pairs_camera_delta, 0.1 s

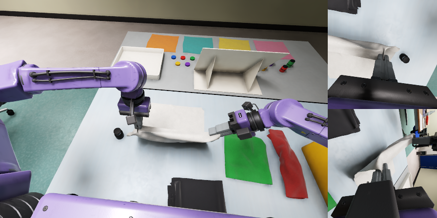R 178 86 525, -79 35 51, -60 -60 -52, 6. L -94 57 538, -1 69 72, -99 -8 6, 3. Base. Head 6 54. Camera 684, 0 -58 -81

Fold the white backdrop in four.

R: position x=-3 y=+34 z=-3 rotation rx=-0.5 ry=-1.0 rz=-2.3 grip=-6 | L: position x=-3 y=+34 z=-3 rotation rx=-3.5 ry=-0.4 rz=+0.3 grip=+2 | base forward=+0 left=+0 turn_left=+0.0 | head pan=+0.0 tilt=+0.1
